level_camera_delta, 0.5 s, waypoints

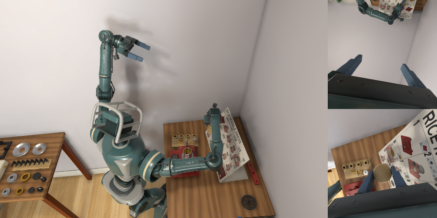R 202 1199 933, 2 94 35, 100 -1 -2, 47. L -163 616 959, 88 39 -27, 25 10 96, 110. Base. Camera 2212, -8 73 67, 99 10 0

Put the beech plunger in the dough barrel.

R447474408499467501490 L500500500500500500500 B500500500
